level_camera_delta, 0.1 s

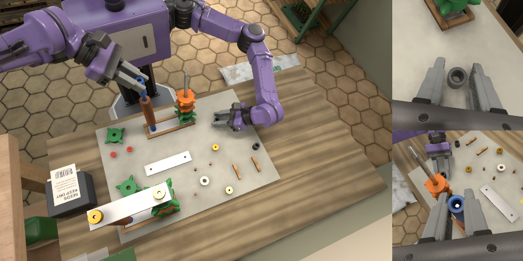R -117 469 338, 76 64 -12, -15 0 -99, 20. L 125 749 379, -74 64 19, 26 0 97, 35. Base. Camera 786, 5 91 40, 100 -6 0

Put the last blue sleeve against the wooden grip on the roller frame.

R500528500500500500480 L500500500
